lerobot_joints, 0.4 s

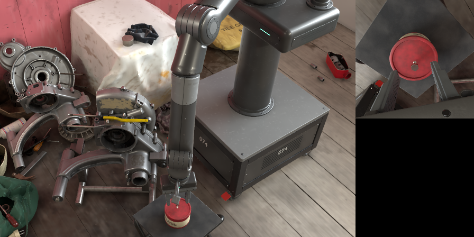R joints -19 96 11 65 -32 22 -16, 570 260 331, -1 0 -100, 90 -44 -1, 53. Camera 1117 965 1606, -43 -57 -70, -81 58 3
{"j1.pos": -18.9, "j2.pos": 96.3, "j3.pos": 11.5, "j4.pos": 65.4, "j5.pos": -32.2, "j6.pos": 21.5, "j7.pos": -15.9, "grip.pos": 48}

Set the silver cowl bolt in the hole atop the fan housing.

{"j1.pos": -19.7, "j2.pos": 98.8, "j3.pos": 10.7, "j4.pos": 62.2, "j5.pos": -30.3, "j6.pos": 21.6, "j7.pos": -12.5, "grip.pos": 21}
